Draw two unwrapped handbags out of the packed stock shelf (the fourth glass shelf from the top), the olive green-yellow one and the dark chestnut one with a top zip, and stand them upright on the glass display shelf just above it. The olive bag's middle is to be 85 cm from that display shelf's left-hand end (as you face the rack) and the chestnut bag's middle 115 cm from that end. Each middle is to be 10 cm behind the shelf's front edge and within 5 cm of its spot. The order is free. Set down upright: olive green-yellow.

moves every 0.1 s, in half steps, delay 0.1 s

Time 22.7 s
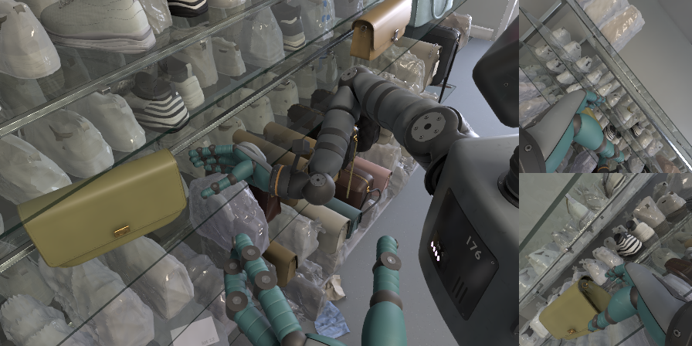C542 R469634393404506472472491596092t515494625i521600626m504601626r487601622l472600605e548616439 L508570297493494600599510507096t515512623i521394624m504394625r487393622l472396602e558635226

R544512465508524509500t500499500e457576453
R543512468506522508500i500501500e487594452
R541512475504522505500e524610450
R542512485503522503500e545604451
R542510489503520503500e550586450
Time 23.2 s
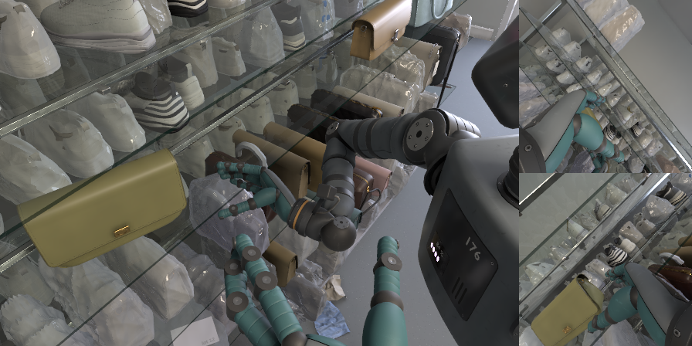C542 R480637385400500495495484599094t515492624i521602626m504601626r487601622l472600605e542640427 L509570297493494600599510507096t515512623i521394624m504394625r487393622l472396602e558635226

R552516491501522502500t500499500m500501500r500501499l500502499e559580445
R566530499499528498500e578578437
R573546514495532497500i500501500r500502500e592562442
R571560530493532495500e596538456
R562570542489530493500t500499500m500501500l500501500e595522468
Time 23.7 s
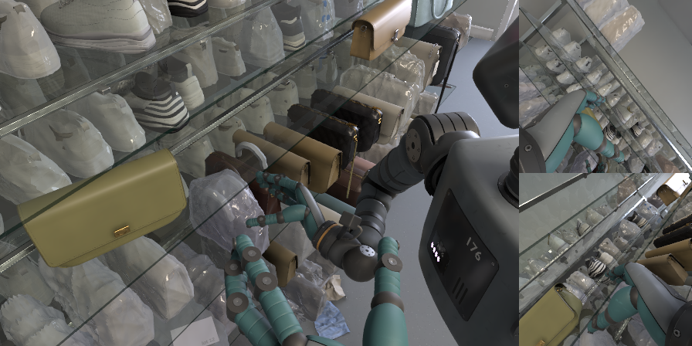C542 R497646387402503521520485597095t515492624i521602626m504602626r487603622l472601604e561662412 L509570297493493600599510507096t515512623i521394624m504394625r487393622l472396602e558635226

R554576549488530492500e592512467
R547578552488528492500m500501500e588504463
R543580553485528491500e581500458
R541580554484528490500t500499500i500502500m500501500r500501500l499502499e574498451
R540578555484526490500e563498444
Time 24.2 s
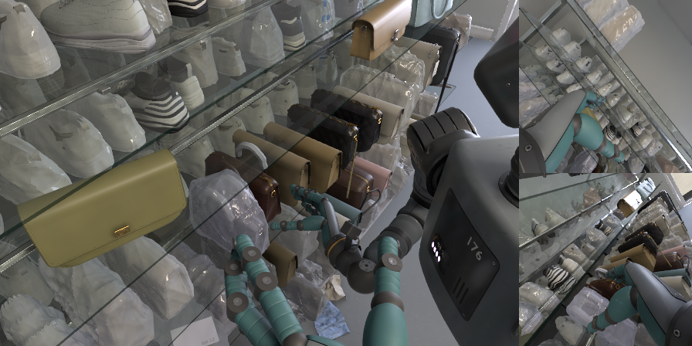C542 R510668402412514546545493589096t515491624i521601626m504603626r487603622l473600604e586664402 L509570297493493600599510507096t515512623i521394624m504394625r487393622l472396602e558635226

R537576555484526490500i500502500m500501500e552500443
R534570552487524490500l500502499e527500460
R529560543488522492500i500501500m500501500
R522546534489516493500t500499500
R513530523493510495500
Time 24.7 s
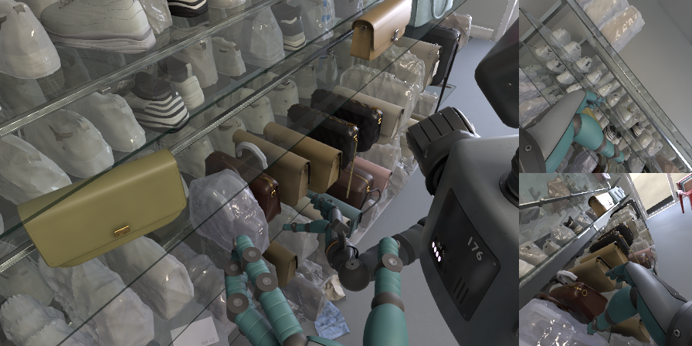C542 R520687416426527561563499577096t515490624i521603625m504604626r487604622l472603603e598664391 L509570297493493600599510507096t515512623i521394624m504394625r487393622l472396602e558635226

R507514512
hold
R501500502500502500500
hold
hold
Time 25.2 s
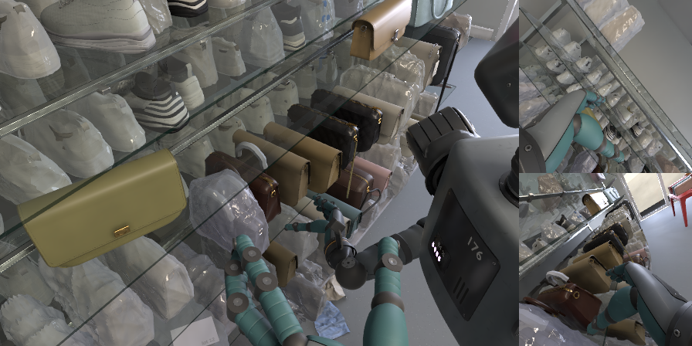C542 R521690418428530563566499575096t515489623i521604625m504604626r487604622l472603603e597664391 L509570297493493600599510507096t515512623i521394624m504394625r487393622l472396602e558635226

hold
hold
R502500499
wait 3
R486508521500500503500t500503501i500499501m500501500r500498500l500498501
R470514542501500504500t500508502i500496501m500499500
R459514554504502505500t500502501i500498501
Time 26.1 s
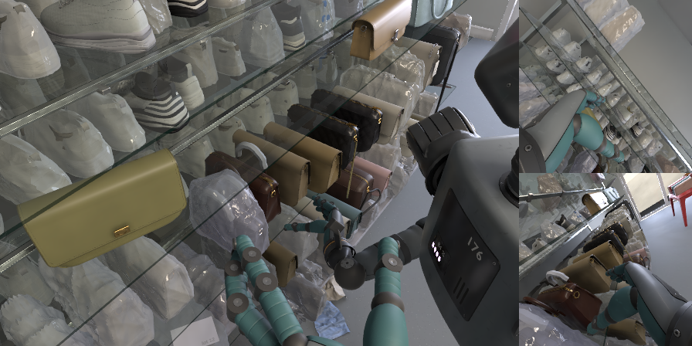C542 R520691419428529563566500575096t515490624i521604625m504604626r487604622l472603603e596665391 L509570297493493600599510507096t515512623i521394624m504394625r487393622l472396602e558635226

R453514553t500504501m501500500
R452508546500500503500t500510502i500498500m500498500
R457502539t499500500i500504499m500501500e462506520
R464502532t500504501i500501500m500499500e464504519
R467502526t500507501i501500500m500498500
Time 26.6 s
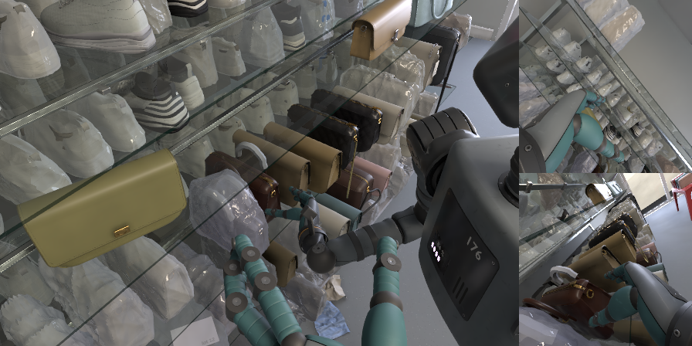C542 R507693433428526564566501575085t515500626i521597627m504603626r487603622l472601604e586667396 L508570297493493600599510507096t515512623i521394624m504394625r487393622l472396602e558635226

R472500525t501511501i500496501m500496500
R473500524t500510501i500496501m500497500r500496500l500498501
R476500522t500487497i500504499m500501500r501500500l500501500
R478502520t500482496i500506498r500501500
R479502519t500483496i500505498l500501500
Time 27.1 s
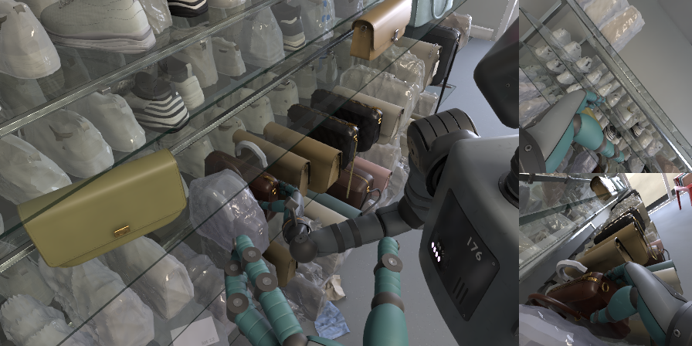C542 R499694439428526564567501575080t515504627i521598627m504600626r487600622l472601604e579668398 L509570297493493600599510507096t515512623i521394624m504394625r487393622l472396602e558635226

R483500517t500495499i500503499
R489498509t500500501
Rt500502501
R502500499i500503499
Rt501507502i500499500m500499500r500496500l500499501
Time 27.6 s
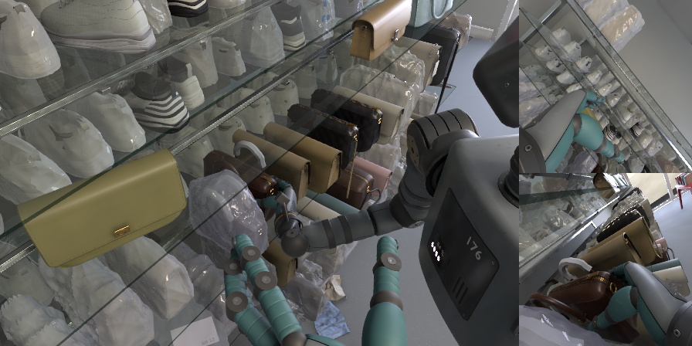C542 R495694442428526564566501575096t515491624i521602625m504602626r487602622l472601604e575668399 L508570297493493600599510507096t515512623i521394624m504394625r487393622l472396602e558635226

Rt500509502i500497501m500498500l500497502
Rt500509502i500497501m500497500r500496500
Rt500508502i500497501r500498500l500497501
Rt500507501i500495501m500497500r500498500l500501500
Rt500507501i500494501
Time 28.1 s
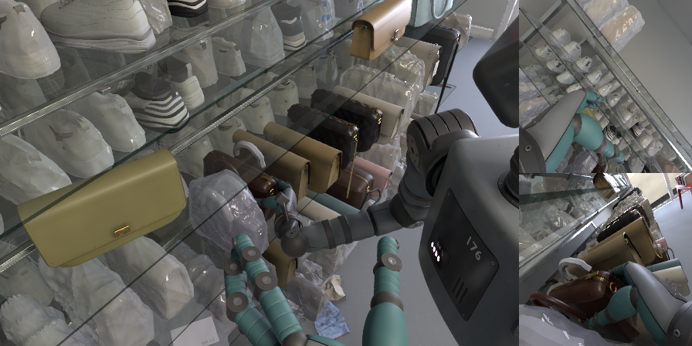C542 R495694442428526564566501575087t515498626i521599626m504599626r487598622l472598605e575668399 L509570297493493600599510507096t515512623i521394624m504394625r487393622l472396602e558635226

Rt500510501m500498500l500504498
Rl500501499
Rt499509501i500496501m500498500r500499500
R502496499505500506500t499505500i500494501m500497500r500498500l500502499
R502492499510500512500t499507500i500493501m500497500
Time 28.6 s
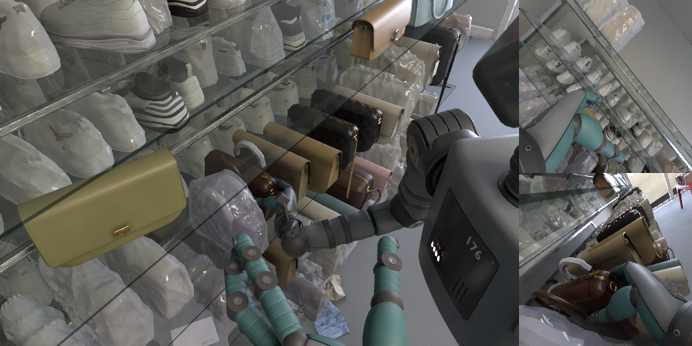C542 R495694442427525564566501575075t515505627i521594627m504596626r487596622l472601603e575668399 L509570297493494600599510507096t515512623i521394624m504394625r487393622l472396602e558635226

R502490499513500516500t500509500m500497500r500498500
R503488500514500517500t501510500i500495500m500497500r500498500
R503488500514500517500t502511500i500495500m500497500r500498500
R503488500511502514500t503512499i500495499r500498500l500498501
R503492500508502509500t503513499i500495500m500497500r500498500
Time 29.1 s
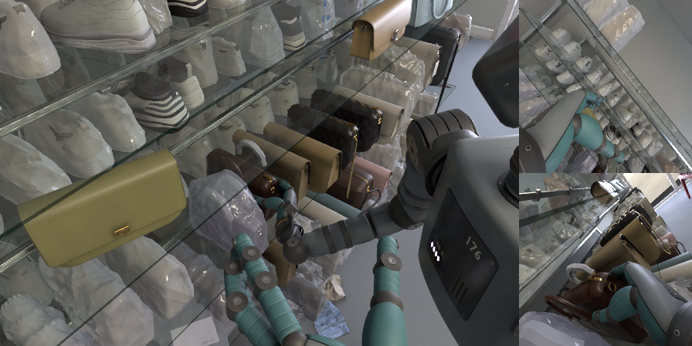C542 R495691442425507566566501575065t513510626i521587627m504592626r487593622l472605602e574668399 L509570297493493600599510507096t515512623i521394624m504394625r487393622l472396602e558635226

Rt503514498i500494499m500496499r500497500
Rt503516498i500490499m500494499r500495500l499498501
Rt503518497i500489499m500494499
Rt504521496i500487498m500492499
Rt504524495i500485498m500491499r500496500l500499501
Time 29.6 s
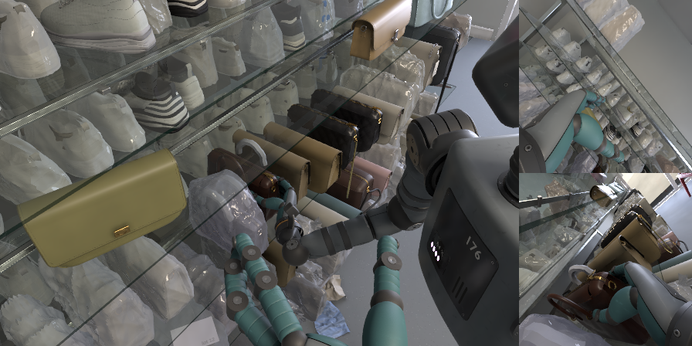C542 R495690442425504567567501575059t514513625i521585626m504589625r487591622l472602603e574669398 L509570298493494600599510507096t515512623i521394624m504394625r487393622l472396602e558635226

R500496500503500503500t504526494i500483497m500489499r500495500
R500490500505500506500t503529493i500481497m500487499l501498501
R503486497506498511500t503530492i500480497m500487499r501495500l501497502
R509482495510500512500t503532492i500479497m500487499r501495500
R515482493509500511500t504532491i500479497l499498501
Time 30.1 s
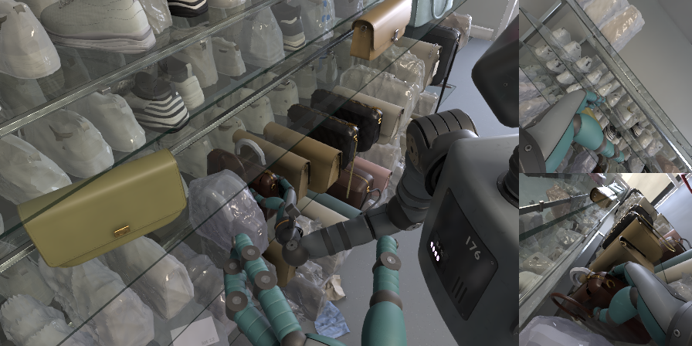C542 R495688442425498566566502575052t515516624i521582625m504584625r488586621l473602604e574669398 L508570298493494600599510507096t515512623i521394624m504394625r487393622l472396602e558635226

R521484488508500509500t504533491r500496500l499495502
R523488484505500506500t504534490i500480496m501490499r500496500l499495502
R523492484504500505500t504537488i500477495m501487498r500496500l499495502e514498502
R518496488t503538488i500476495m501487499r500496500l499496502
hold
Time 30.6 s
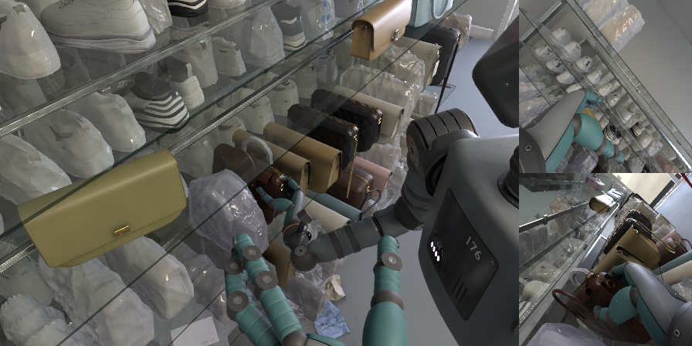C542 R500685438425492566566502575045t516518624i521578625m504579625r488581622l473593608e577668398 L509570297493494600599510507096t515512623i521394624m504394625r487393622l472396602e558635226

R504498499r500496500l500498501
hold
hold
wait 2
R512500490508500504500t505536487r500497500l499500500
R526504479513500507500
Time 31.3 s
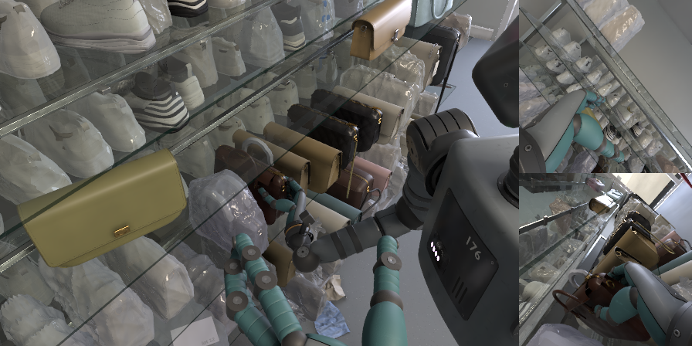C542 R501685438425492566566502575042t514520624i521576625m504577625r488579622l473592608e578668398 L509570298493494600599510507096t515512623i521394624m504394625r487393622l472396602e558635226

R549504471511496507500
R568502466505492503500
R579500464501488502500
R582500468501486502500t504536488r500496500l499502499e570470510
R580500469501484502500e565466514
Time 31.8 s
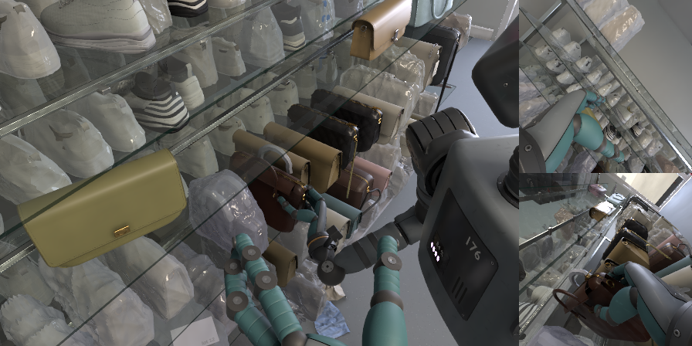C542 R515686430422486561562499578042t515520624i521576625m504577625r488579622l473591609e590666396 L509570297493494600599510507096t515512623i521394624m504394625r487393622l472396602e558635226

R579500470503484503500e561464512
R581500470503484503500e559462509
R583498472501482502500e554458510
R590498474501480502500e553452511
R592498474501476502500e547450514
